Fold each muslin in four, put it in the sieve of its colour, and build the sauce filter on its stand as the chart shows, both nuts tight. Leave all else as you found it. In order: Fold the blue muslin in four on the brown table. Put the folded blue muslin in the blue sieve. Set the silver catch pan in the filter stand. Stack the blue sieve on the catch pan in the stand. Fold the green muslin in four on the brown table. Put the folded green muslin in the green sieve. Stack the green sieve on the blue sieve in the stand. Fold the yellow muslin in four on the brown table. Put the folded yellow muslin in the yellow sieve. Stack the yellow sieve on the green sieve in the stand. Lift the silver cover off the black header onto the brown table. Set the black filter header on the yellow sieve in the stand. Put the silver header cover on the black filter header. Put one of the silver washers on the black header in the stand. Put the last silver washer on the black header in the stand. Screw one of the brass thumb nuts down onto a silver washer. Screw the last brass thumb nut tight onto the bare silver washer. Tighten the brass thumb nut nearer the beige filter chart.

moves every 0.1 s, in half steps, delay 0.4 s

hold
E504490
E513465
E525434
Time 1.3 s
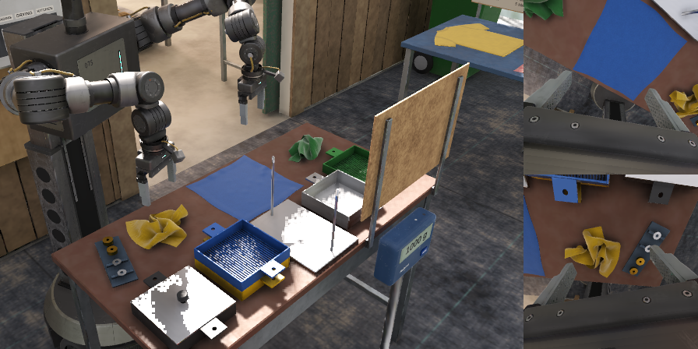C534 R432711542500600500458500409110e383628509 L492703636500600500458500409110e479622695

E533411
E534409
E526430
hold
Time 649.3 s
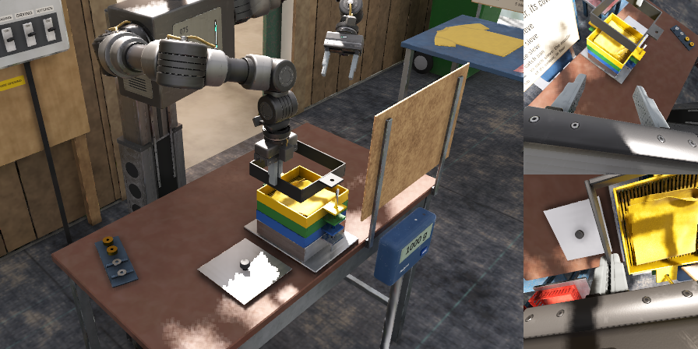C534 R509703541499600500570501572004e458612517 L555665626478571433405500531071e563619735

hold
R500498500502500499500
R502502499
R502506499
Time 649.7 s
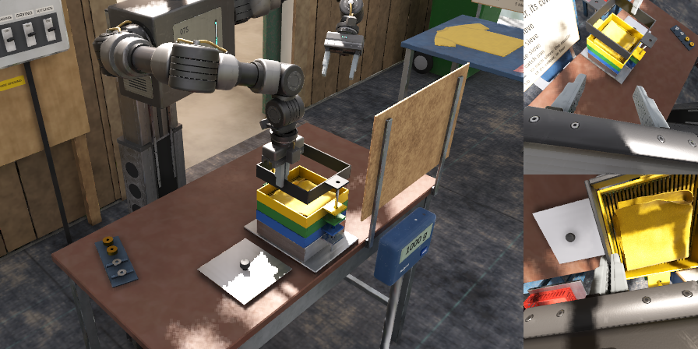C534 R512706545499600500570501572004e462614519 L555665626478571433405500531071e563619735

R502510499501500497500
R503510501
R502510499
R500510500
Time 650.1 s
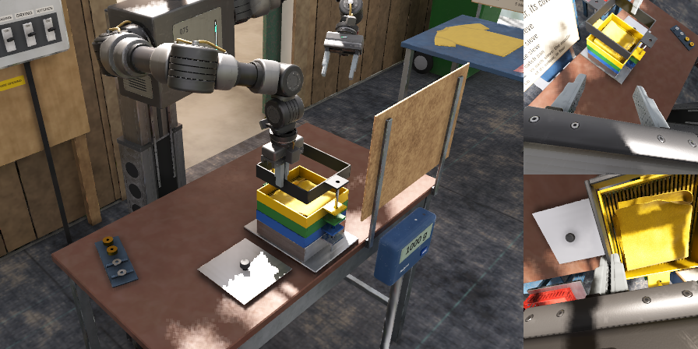C534 R512706545499600500570500572004e462614519 L555665626478571433405500531071e563619735

R500510500
R500510500
R500512500
R498512501
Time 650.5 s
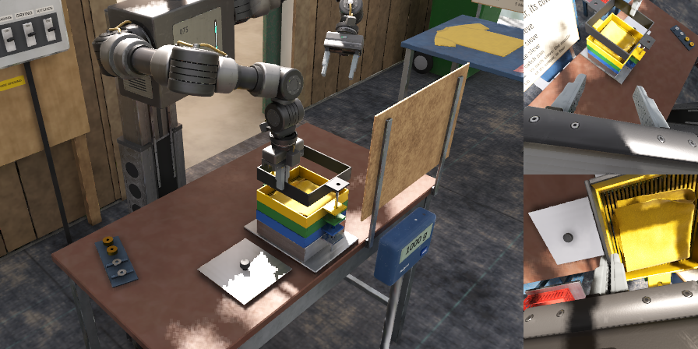C534 R513709545500600500570500572004e462616519 L555665626478571433405500531071e562619735

R498510501
R500510500
R500508500
hold
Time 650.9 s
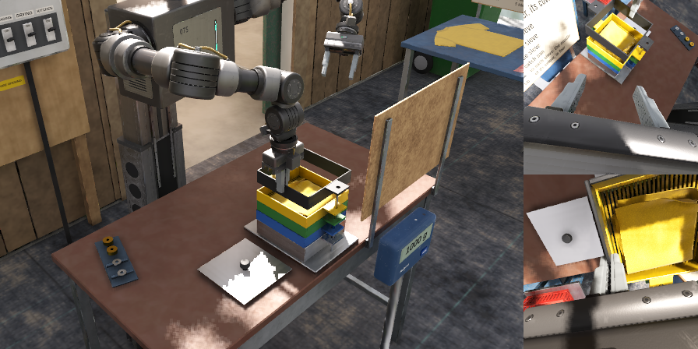C534 R513711545500600500570500572004e463618519 L555665626478571433405500531071e562619735

hold
hold
R500500500
R500504500
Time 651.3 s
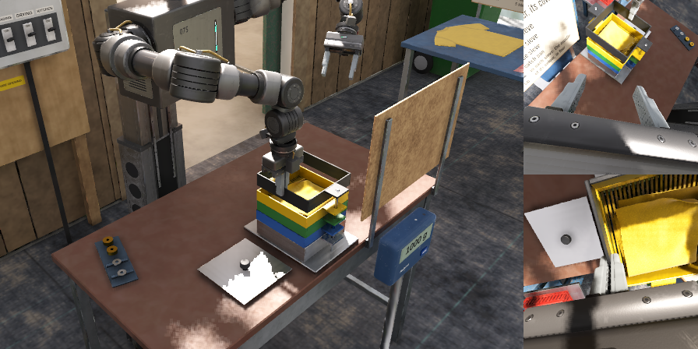C534 R513713544500600500570500572004e463619519 L555665626478571433405500531071e562619735

R500508500
R501510502
R501508502
R498508501
R498508501
R498508501
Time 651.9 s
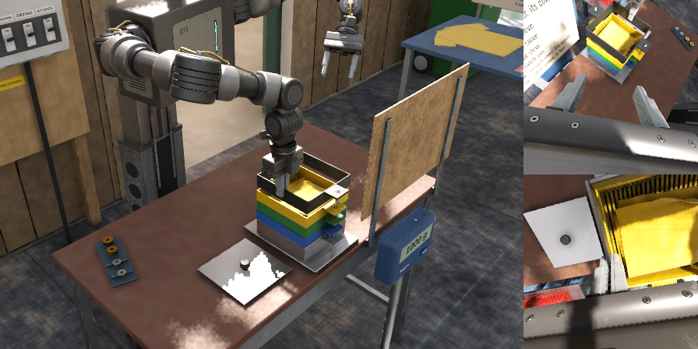C534 R513714544500600500570500572004e463620519 L555665626478571433405500531071e562619735

R500506500
R500508500
R500508500
R500498500
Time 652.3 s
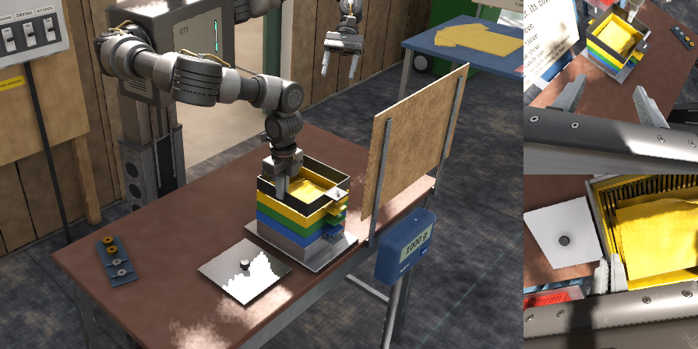C534 R513716545500600500570500572004e463622519 L555665626478571433405500531071e563619735

hold
hold
hold
R498498501
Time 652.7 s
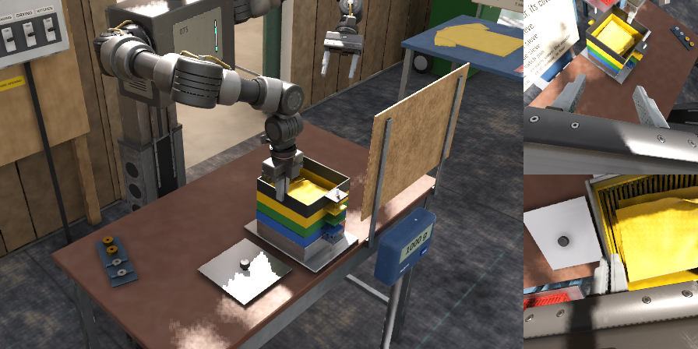C534 R513717545500600500570500572004e464622519 L555665626478571433405500531071e563618735

hold
R498500501500500500512
hold
hold
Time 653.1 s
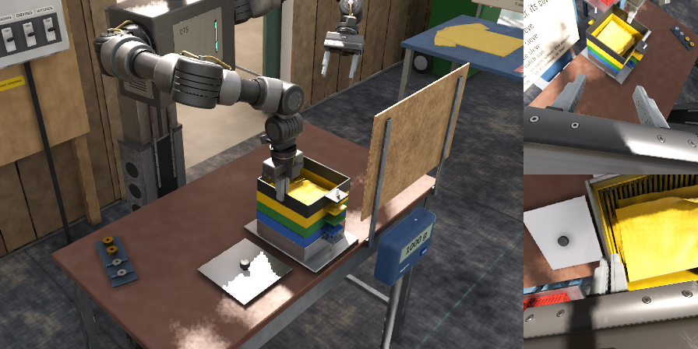C534 R513717544500600500570500572004e464622519 L555665626478571433405500531071e562619735

hold
hold
hold
R500482500498500501500
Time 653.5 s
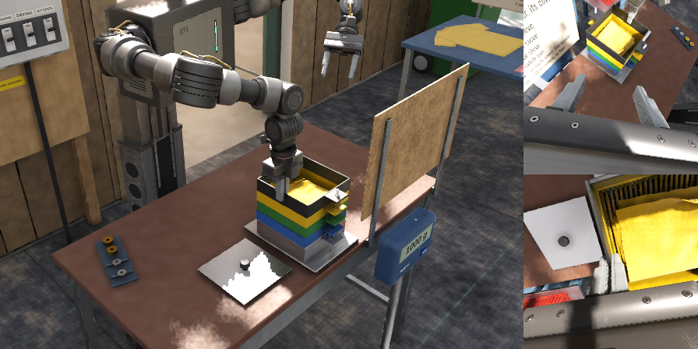C534 R513717545500600500570500572012e464622519 L555665626478571433405500531071e562619735

R502464499
R502454499
R495458496500500500505
R485462489
R480466482
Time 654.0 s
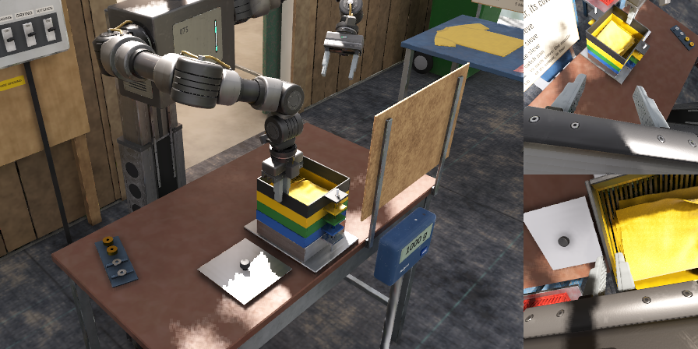C534 R513717545500600500570500572016e464622519 L555665626478571433405500531071e562619735

R483478485
hold
hold
hold
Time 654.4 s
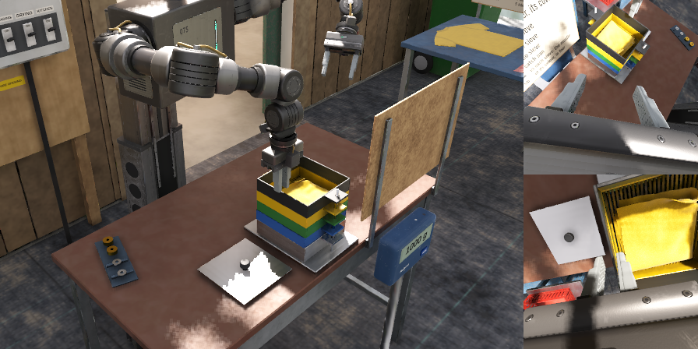C534 R512708544500600500569500572021e462616518 L555665627478571433405500531071e562619735

hold
hold
hold
hold
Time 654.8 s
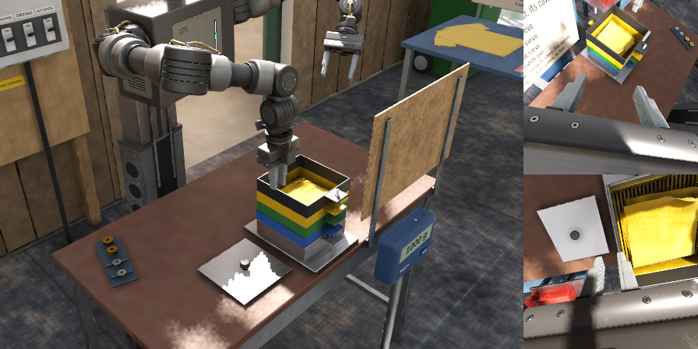C534 R510705542500600500570500572021e459614517 L555665626478571433405500531071e563619735

R486502487500500500503
R471502472500500500508
R452506455
R444512446500500500511
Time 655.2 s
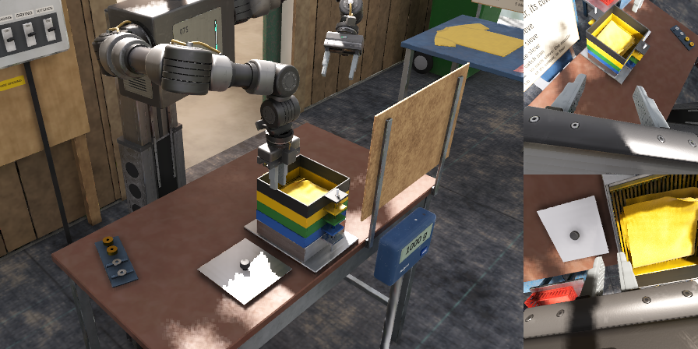C534 R510705542500600500570500572021e459614517 L555665626478571433405500531071e562619735

R445524448
R452534455500500500514e454514471
R459552462
R466566468500500500515
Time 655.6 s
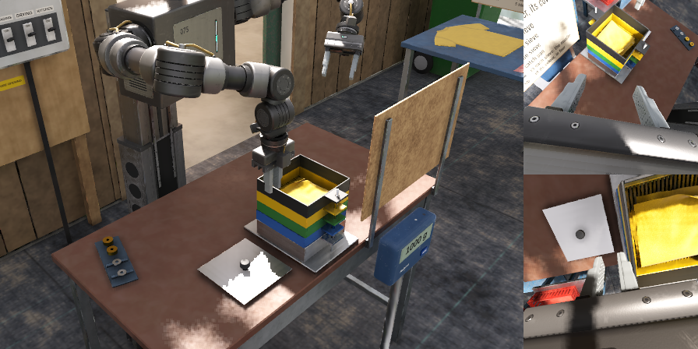C534 R505706537500600500569500572021e454615513 L555665627478571433405500531071e563619735

R469582473
R472590478
R479592483
R487588487
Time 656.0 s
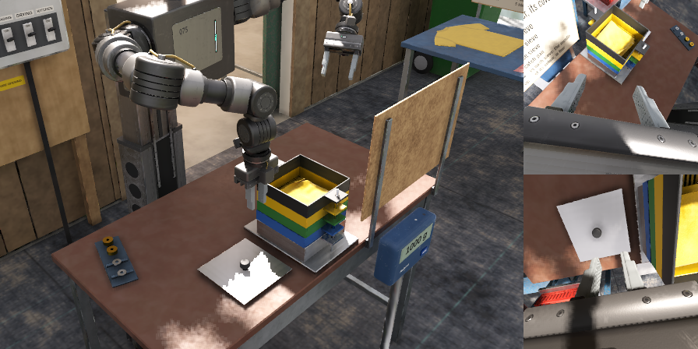C534 R495713528500600500570500572035e444618507 L555665626478571433405500531071e563619735

R492584491
R494582495
R495570496e509542506
R498552497
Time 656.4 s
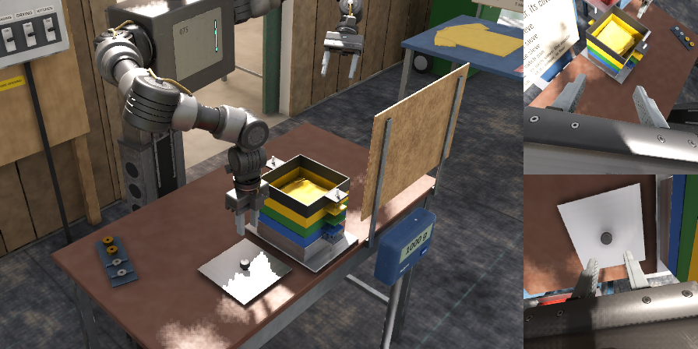C534 R490730523499600500570500572037e441630504 L555665626478571433405500531071e562619735

R499528498
hold
hold
hold
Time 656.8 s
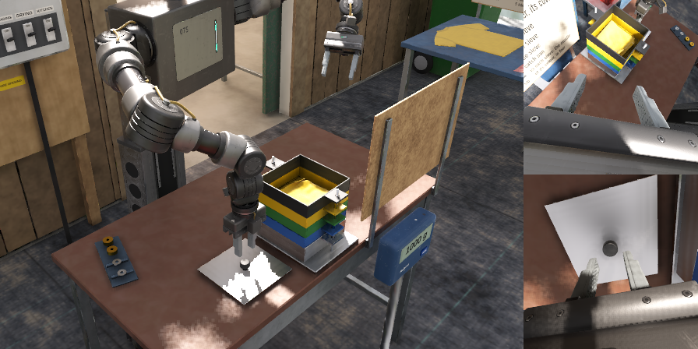C534 R488746522499600500569501572037e442640505 L555665626478571433405500531071e562618735

hold
R500506500
R500512500
R500520500
R500526500
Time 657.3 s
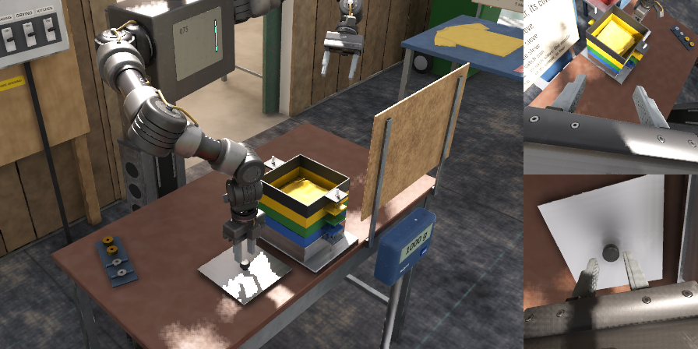C534 R488749522500600500570500572037e443642505 L555665626478571433405500531071e563618735

R500530500
R500530500
R497524499
R500518500
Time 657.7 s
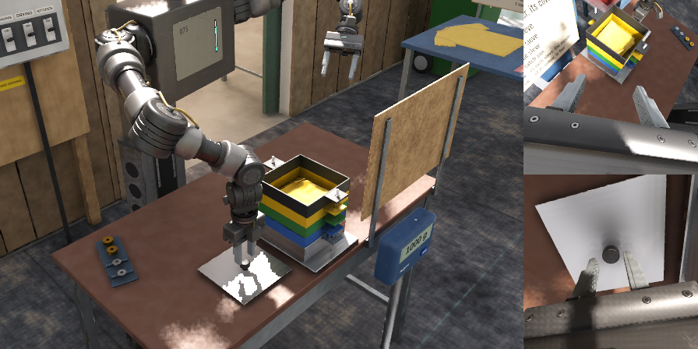C534 R488751522500600500569500572037e443644505 L555665626478571433405500531071e563618735

hold
hold
hold
R499500498502500499463
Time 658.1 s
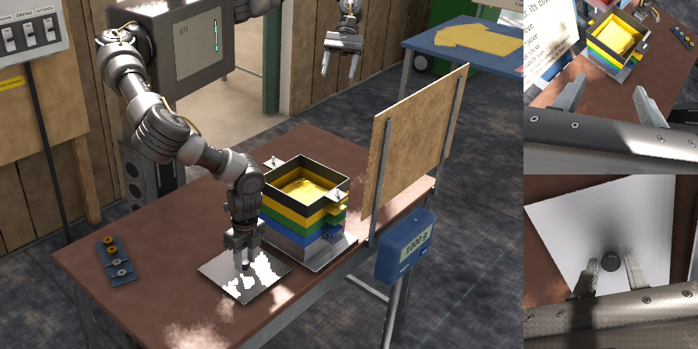C534 R488757522500600500569500572037e444648506 L555665626478571433405500531071e563618735

hold
hold
hold
hold
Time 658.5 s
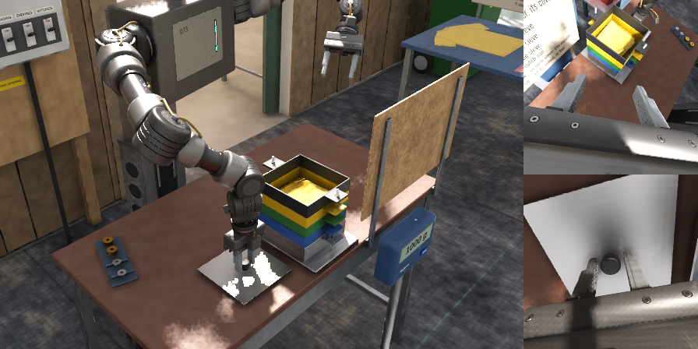C534 R488758522500600500569500572037e444649507 L555665626478571433405500531071e563618735

R498486501
R498472501499500498500
R500452500
R501438502
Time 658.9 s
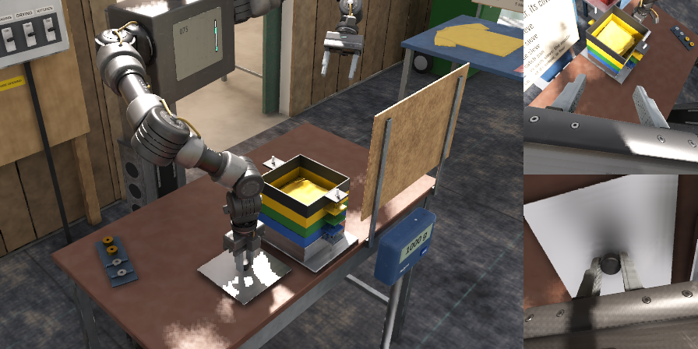C534 R488758522500600501569499572027e444649506 L555665626478571433405500531071e563618735

R504428502
R504430502e498452494
R501432502e498450497 Le500502500
R501430502498500501500
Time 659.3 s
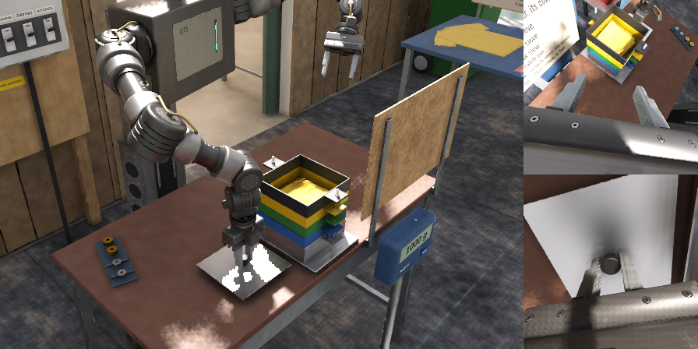C534 R488752522501600500570499572027e442646505 L555665626478571433405500531071e563618735

R502428503
R502428503
R505428504
R507428503
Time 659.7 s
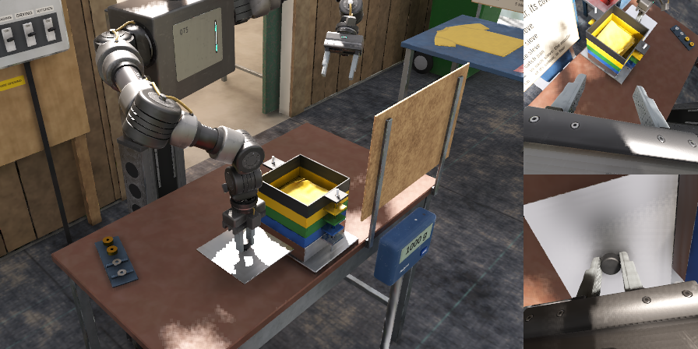C534 R488739522501600500569500572027e441636504 L555665626478571433405500531071e562619735

R505430504
R506432505
R508436509
R511444509
